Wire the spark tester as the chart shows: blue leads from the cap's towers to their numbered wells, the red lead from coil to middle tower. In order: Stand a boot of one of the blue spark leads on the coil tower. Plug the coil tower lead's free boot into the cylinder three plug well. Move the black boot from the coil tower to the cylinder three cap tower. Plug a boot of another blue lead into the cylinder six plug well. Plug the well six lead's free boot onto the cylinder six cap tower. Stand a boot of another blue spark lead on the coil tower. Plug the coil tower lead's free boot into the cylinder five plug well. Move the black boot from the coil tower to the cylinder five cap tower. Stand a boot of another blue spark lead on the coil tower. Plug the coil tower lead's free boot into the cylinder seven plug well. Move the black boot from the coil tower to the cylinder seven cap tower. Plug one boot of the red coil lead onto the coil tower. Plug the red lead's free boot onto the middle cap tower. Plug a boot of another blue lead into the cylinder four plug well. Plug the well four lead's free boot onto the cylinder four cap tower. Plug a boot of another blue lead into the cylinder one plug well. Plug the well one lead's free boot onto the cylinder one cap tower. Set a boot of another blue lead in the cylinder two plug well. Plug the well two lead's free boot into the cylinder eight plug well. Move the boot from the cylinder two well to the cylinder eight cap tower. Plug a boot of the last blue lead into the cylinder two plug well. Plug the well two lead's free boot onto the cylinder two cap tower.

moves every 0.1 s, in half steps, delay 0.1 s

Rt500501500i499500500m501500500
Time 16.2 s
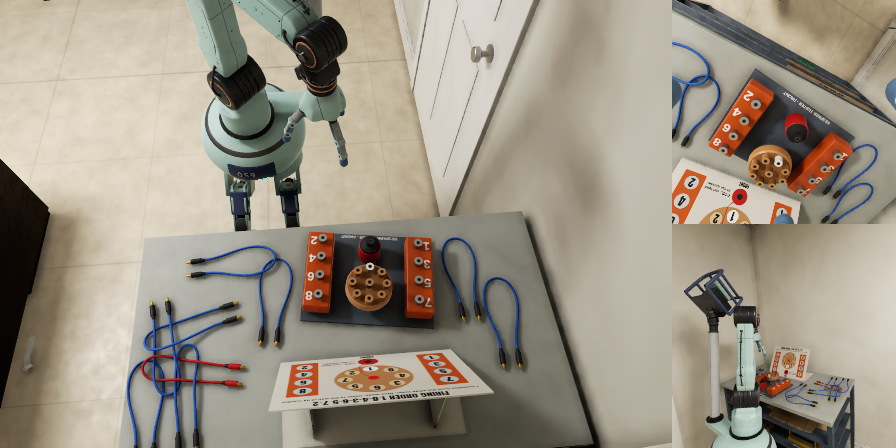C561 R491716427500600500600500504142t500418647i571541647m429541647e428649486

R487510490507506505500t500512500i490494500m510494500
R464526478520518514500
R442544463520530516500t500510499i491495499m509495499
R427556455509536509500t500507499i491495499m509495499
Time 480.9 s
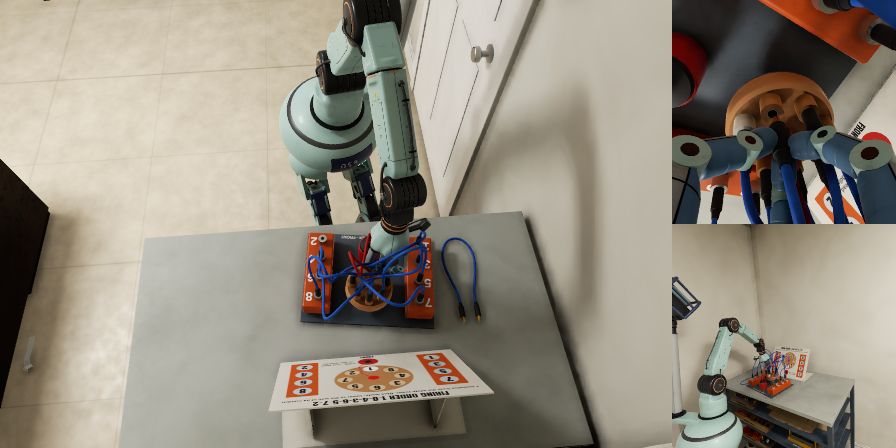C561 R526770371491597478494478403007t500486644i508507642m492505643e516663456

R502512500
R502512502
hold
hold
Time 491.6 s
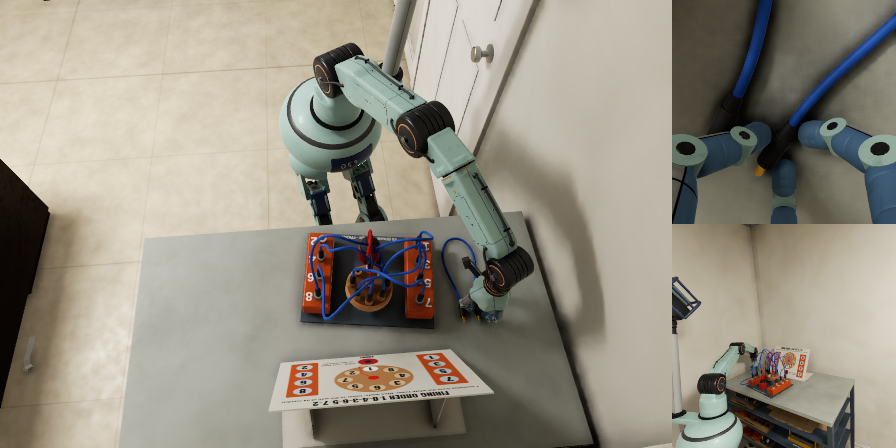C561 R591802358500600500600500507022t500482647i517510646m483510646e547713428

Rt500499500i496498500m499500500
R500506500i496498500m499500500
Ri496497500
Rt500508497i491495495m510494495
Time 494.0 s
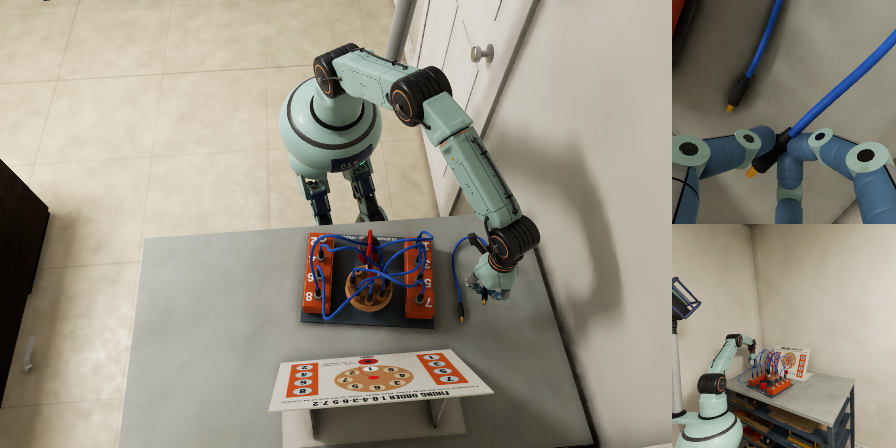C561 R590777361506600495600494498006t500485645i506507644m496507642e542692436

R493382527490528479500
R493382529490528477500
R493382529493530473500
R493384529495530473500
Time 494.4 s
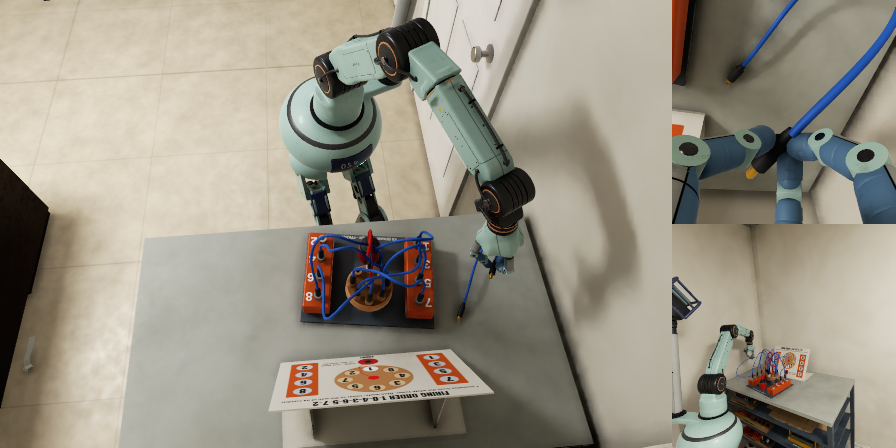C561 R589751367519597485595478480006t500485645i506507644m496507642e533673449

R493384529495530473500
R493388527495528473500
R493398525497524474500
R496416520498520478500
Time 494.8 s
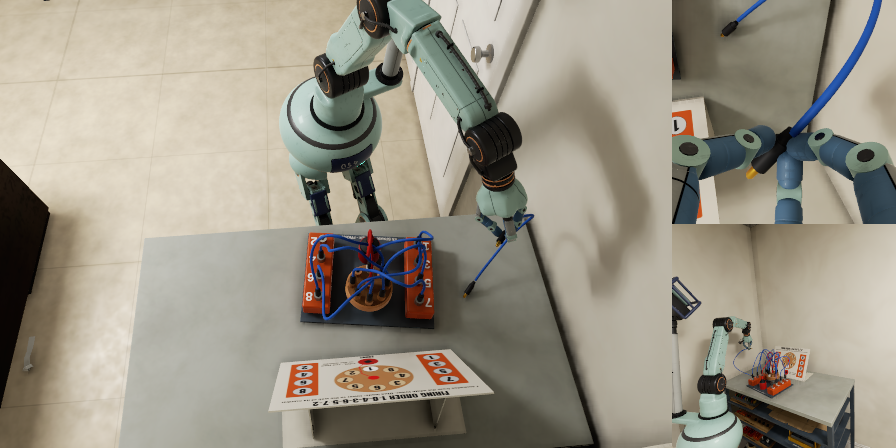C561 R588726373535590474582458461006t500485645i506507644m496507642e523660464

R497438514500514484500t500527483i473481474m523482478
R499468508499508492500t500530480i469479469m526480473
R500490502t500533476i467477463m529479468
R500500500t500535474i465477460m530478465
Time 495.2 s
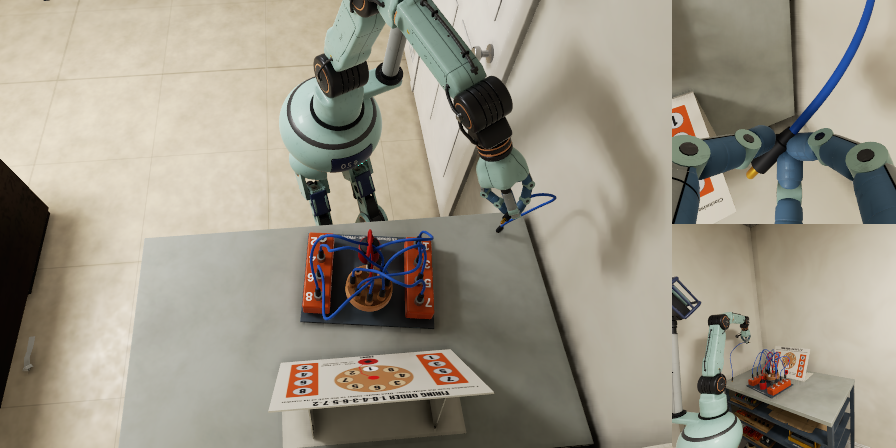C561 R587711377542585469571447453006t500485645i506507644m496507642e519656472

Ri466477461
Rt500534475
hold
hold
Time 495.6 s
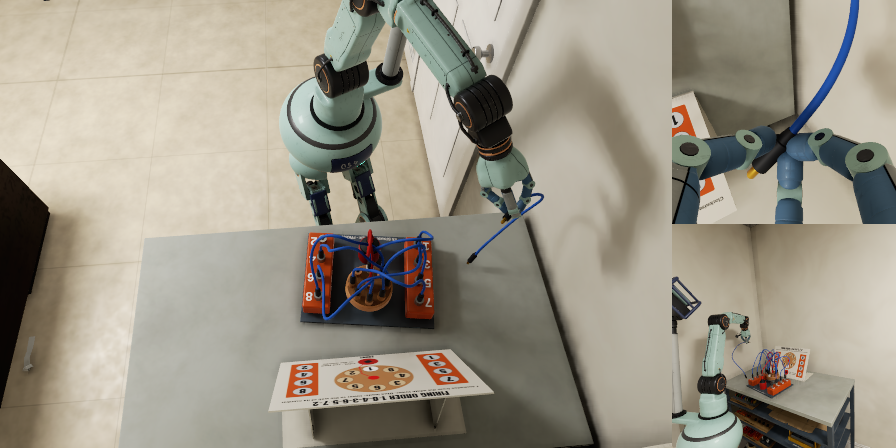C561 R587711376542585469571447453006t500485645i506507643m496507642e519656472

hold
hold
hold
hold
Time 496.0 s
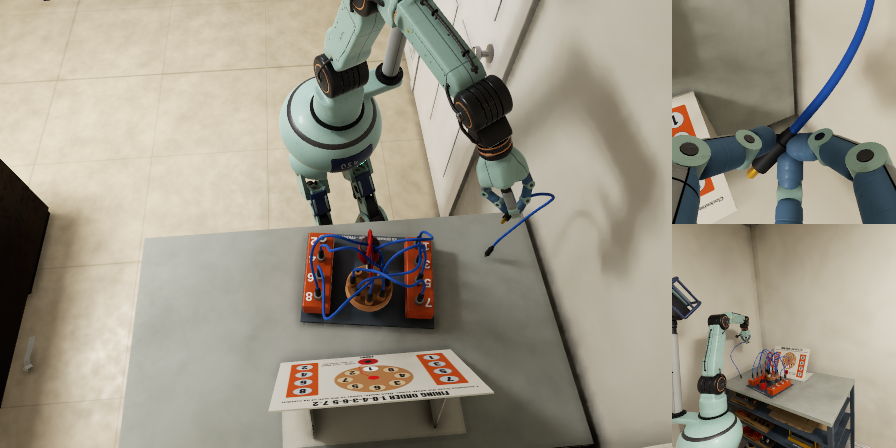C561 R587711376542585469571447453006t500485645i506507643m496507642e519656472

hold
hold
hold
hold
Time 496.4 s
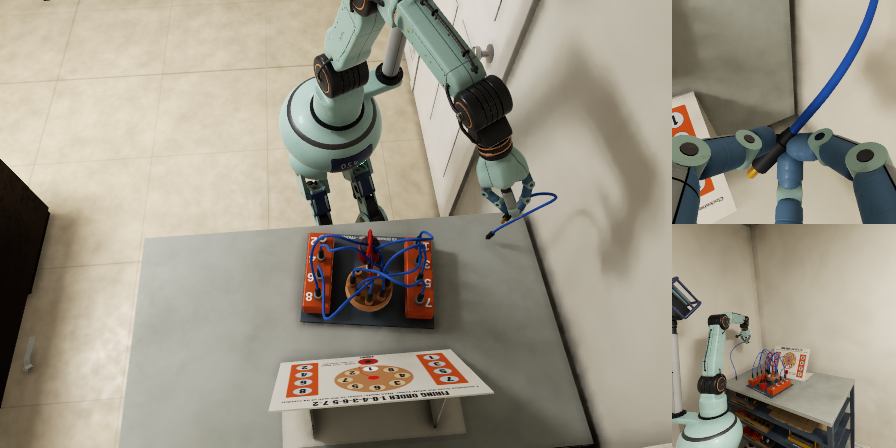C561 R587712377542585469571447453006t500485645i506507643m496507642e519656472

hold
hold
hold
hold
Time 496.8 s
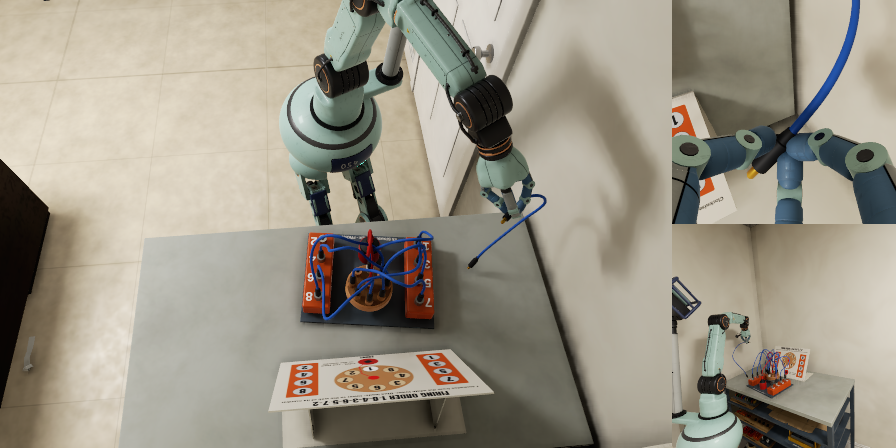C561 R587712377542585469571447453006t500485645i506507643m496507642e519656472

hold
hold
hold
hold
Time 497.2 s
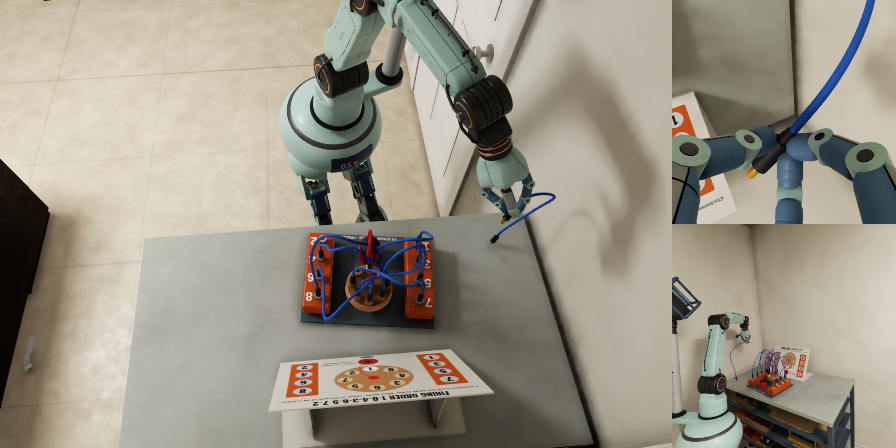C561 R587712377542585469571447453006t500485645i506507643m496507642e519656472

hold
hold
hold
hold
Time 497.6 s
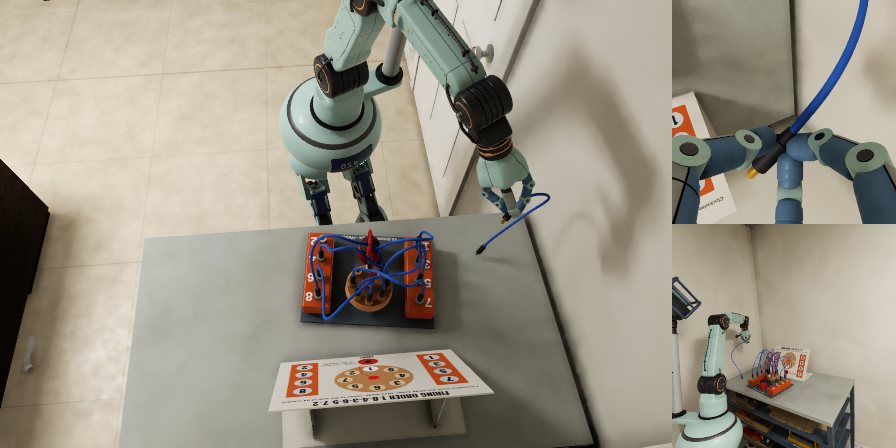C561 R587712377542585469571447453006t500485645i506507643m496507642e519656472

hold
hold
hold
hold
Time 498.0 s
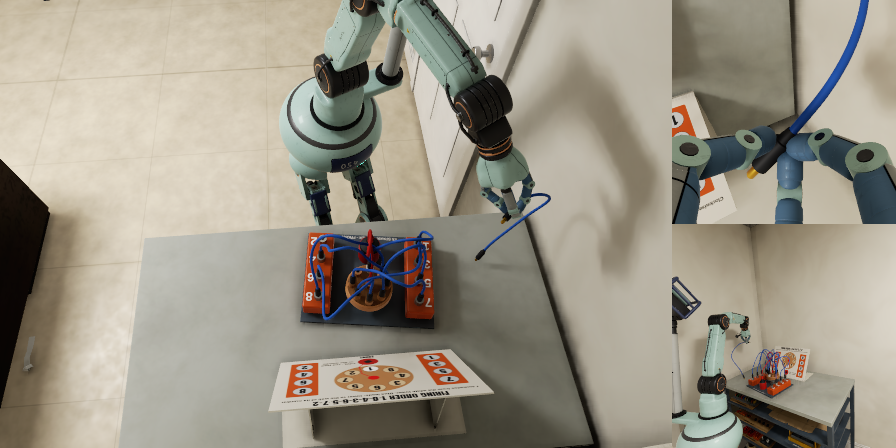C561 R587712377542585469571447453006t500485645i506507643m496507642e519656472

hold
hold
hold
hold
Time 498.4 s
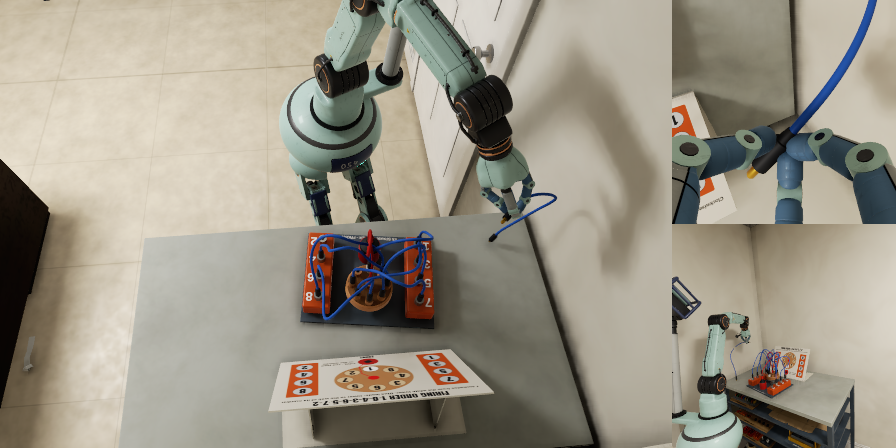C561 R587712377542585469571447453006t500485645i506507643m496507642e519656472

hold
hold
hold
hold
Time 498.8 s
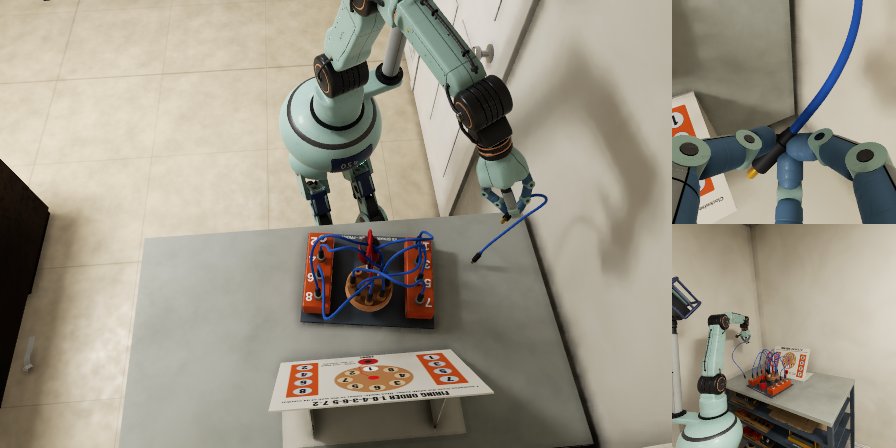C561 R587712377542585469571447453006t500485645i506507643m496507642e519656472

hold
hold
hold
R508492517509492491500
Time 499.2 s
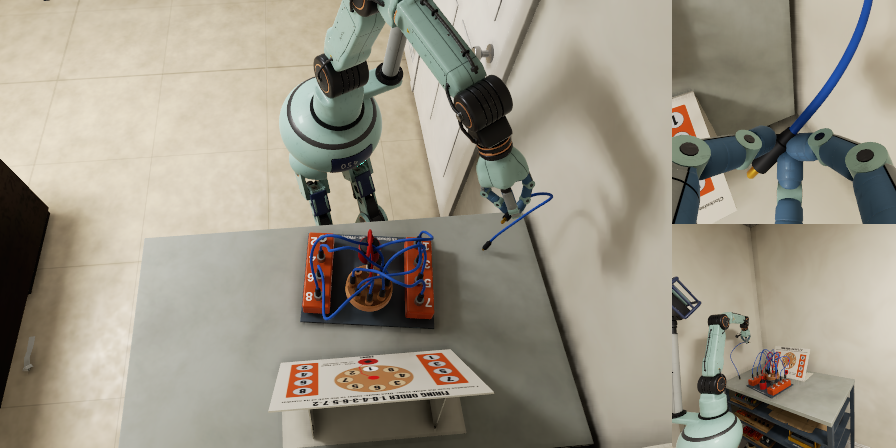C561 R587712377542585469571447453006t500485645i506507643m496507642e519656472

R517484534516486482500
R512482539518484478500
R504486543521484476500
R495490546523484472500
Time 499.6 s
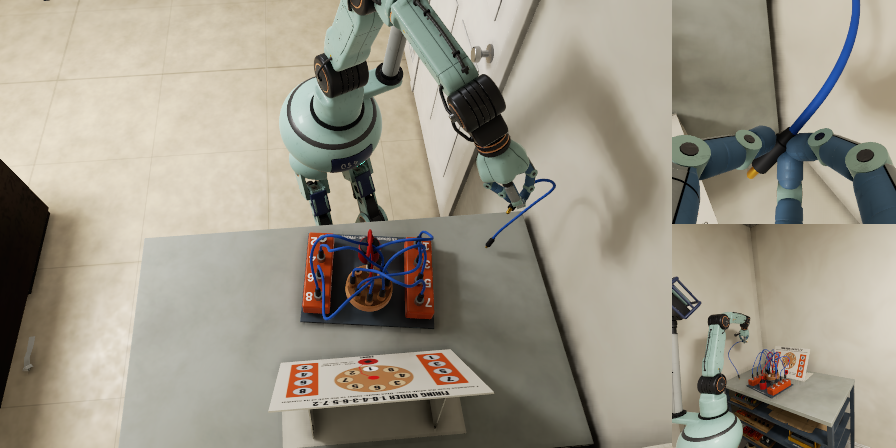C561 R590709383553582480569444453006t500485645i506507643m496507642e517655473

R487492551525484468500
R474492558526486463500
R462494560526492459500
R446498557525500456500
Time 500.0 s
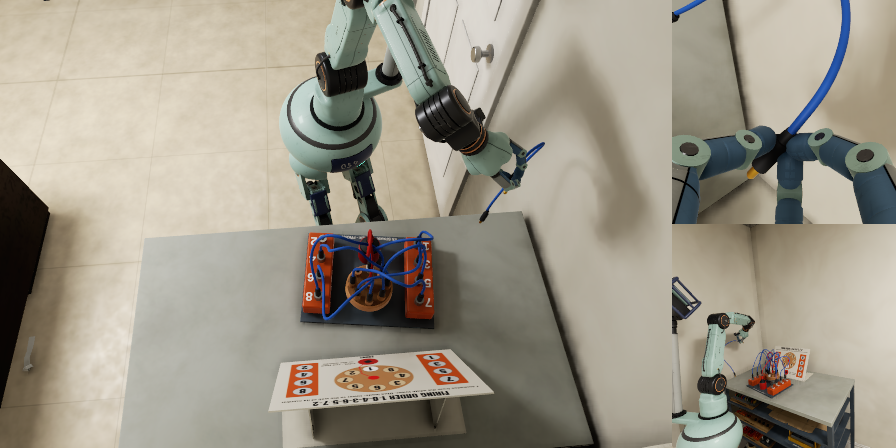C561 R587706395572569501560438450006t500485645i506507643m496507642e513654475

R432502553524508460500
R414508549520518464500
R401512544517528468500
R392514535513536473500
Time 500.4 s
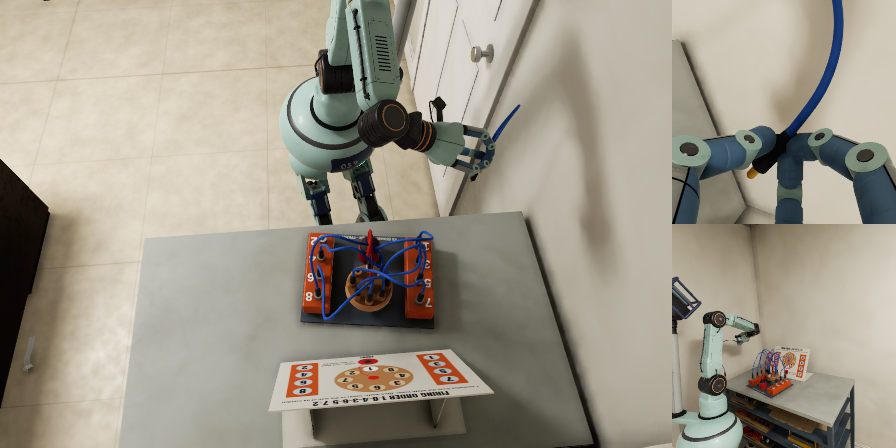C561 R573706406590543505536432436006t500485645i506507643m496507642e508651485

R387516524510540479500
R386516512508542485500
R389518502505542490500
R394518493504540496500
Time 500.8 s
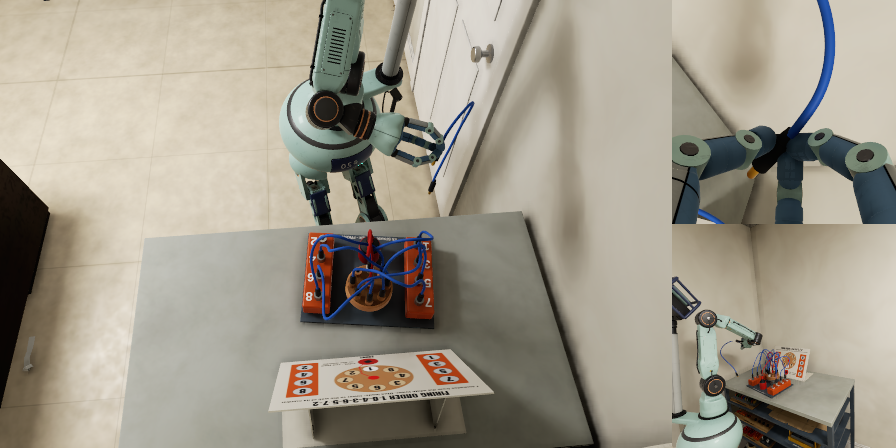C561 R549708411594527479503433426006t500485645i506507643m496507642e508649497

R397518485506538499500
R403518482506532499500
R412518479504528498500
R418520473506524499500
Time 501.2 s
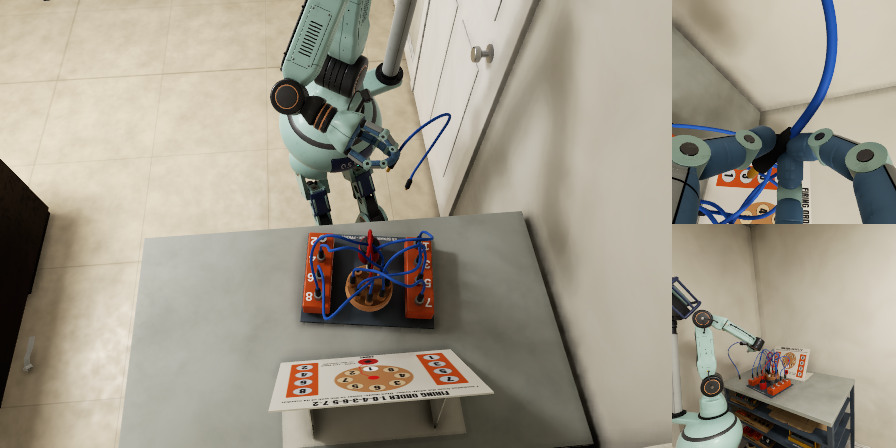C561 R526712408586525455480435426006t500485645i506507643m496507642e510649498

R425520470506520499500
R446516476504512498500
R471510487504506500500
R488504495t500532477i467478465m528479469
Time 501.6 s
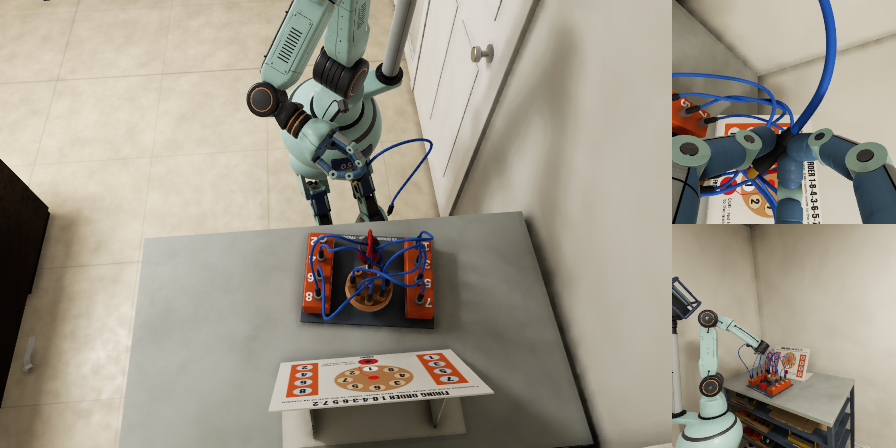C561 R512715402579525444469438428006t500485645i506507643m496507642e507649491

R498500498500502500500t500528482i472480472m524481476
Rt500525485i475482477m521483480
R500500500
hold
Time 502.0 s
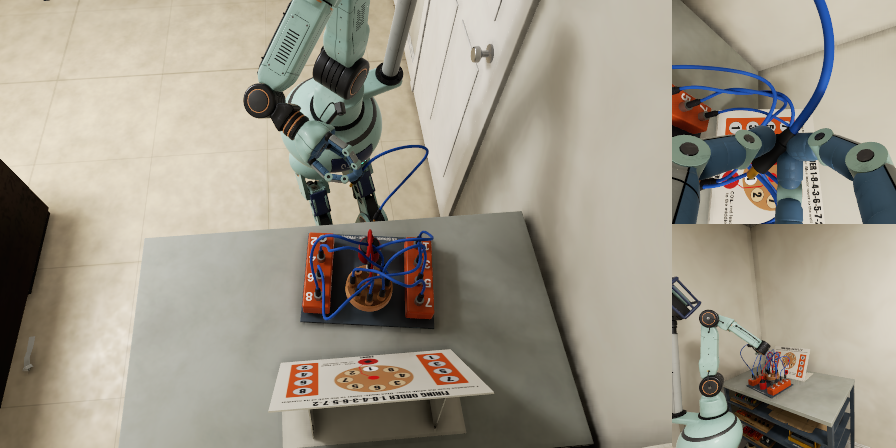C561 R509716401578525443467438428006t500485645i506507644m496507642e506649490

hold
hold
hold
hold
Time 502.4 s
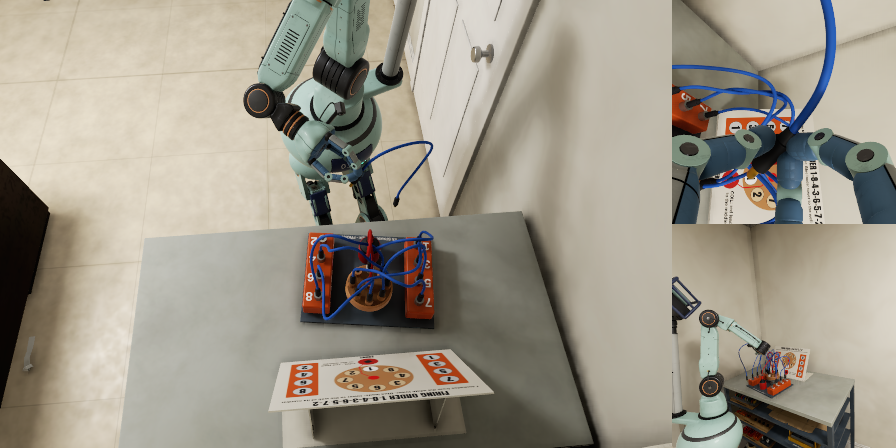C561 R509716401578525443468438428006t500485645i506507644m496507642e506649490

hold
hold
hold
hold
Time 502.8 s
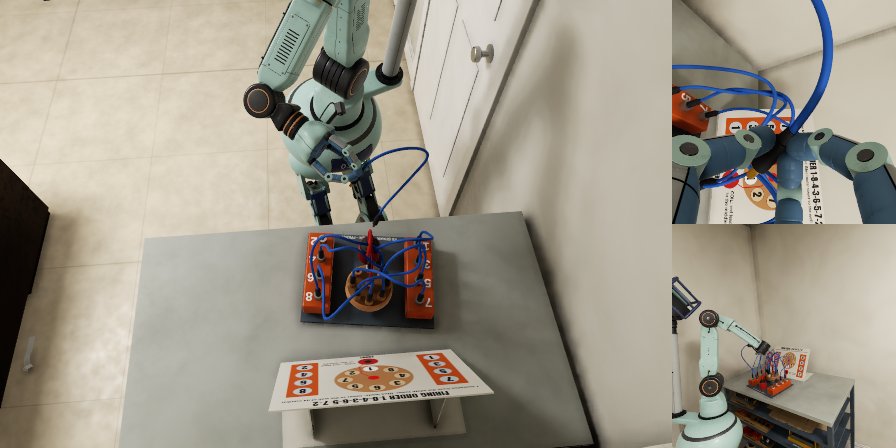C561 R509716401578525443468438428006t500485645i506507644m496507642e506649490

hold
hold
hold
hold
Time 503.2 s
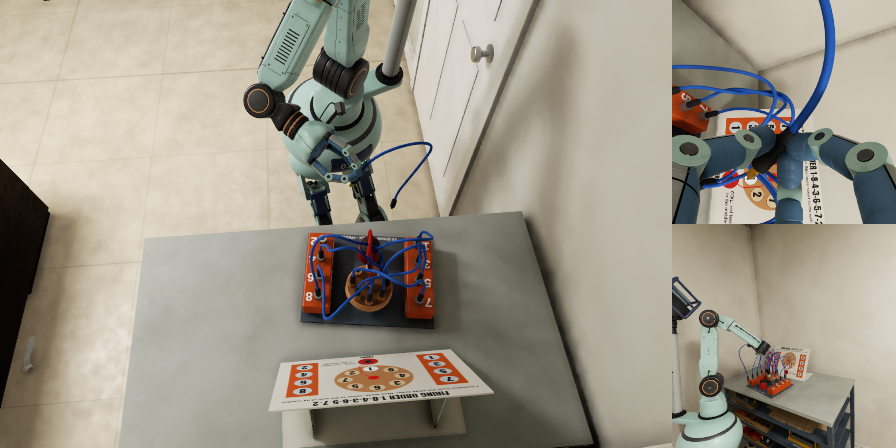C561 R509716401578525443468438428006t500485645i506507644m496507642e506649490

hold
hold
hold
hold
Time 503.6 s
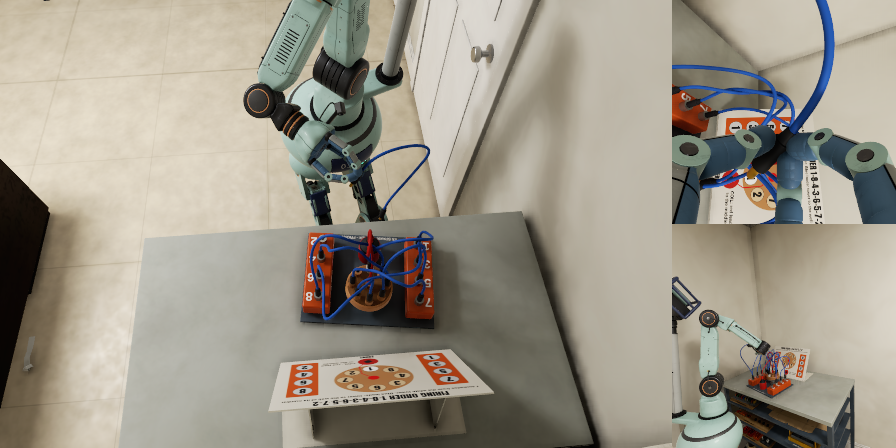C561 R509716401578525443468438428006t500485645i506507644m496507642e506649490

hold
hold
hold
hold
